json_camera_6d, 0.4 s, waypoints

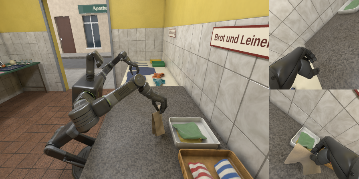R 148 118 767, 17 91 39, 98 -12 -14, 0, tips 16 36 124, 21 51 126, 5 50 125, -13 47 122, -27 49 109. L -1 -169 1382, 12 91 39, -97 2 24, 27, tips 15 -26 124, 21 -68 125, 4 -67 125, -13 -68 122, -27 -70 109. Base. Camera 604, -3 -91 -41
{"right": {"position": [0.148, 0.118, 0.767], "rotation": [0.081, -0.405, 0.911, 0.982, -0.124, -0.143], "gripper": 0.000, "thumb": [0.016, 0.036, 0.124], "index": [0.021, 0.051, 0.126], "middle": [0.005, 0.050, 0.125], "ring": [-0.013, 0.047, 0.122], "little": [-0.027, 0.049, 0.109]}, "left": {"position": [-0.001, -0.169, 1.382], "rotation": [-0.213, 0.406, -0.889, -0.970, 0.023, 0.243], "gripper": 0.027, "thumb": [0.015, -0.026, 0.124], "index": [0.021, -0.068, 0.125], "middle": [0.004, -0.067, 0.125], "ring": [-0.013, -0.068, 0.122], "little": [-0.027, -0.070, 0.109]}, "base": [0.000, 0.000, 0.000]}

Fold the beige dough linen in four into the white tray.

{"right": {"position": [0.148, 0.119, 0.765], "rotation": [0.072, -0.404, 0.912, 0.983, -0.127, -0.134], "gripper": 0.000, "thumb": [0.020, 0.071, 0.107], "index": [0.019, 0.029, 0.115], "middle": [0.005, 0.040, 0.120], "ring": [-0.013, 0.046, 0.122], "little": [-0.027, 0.049, 0.109]}, "left": {"position": [-0.001, -0.169, 1.382], "rotation": [-0.213, 0.405, -0.889, -0.970, 0.023, 0.243], "gripper": 0.026, "thumb": [0.015, -0.026, 0.124], "index": [0.021, -0.068, 0.125], "middle": [0.004, -0.067, 0.125], "ring": [-0.013, -0.068, 0.122], "little": [-0.028, -0.069, 0.110]}, "base": [0.000, 0.000, 0.000]}
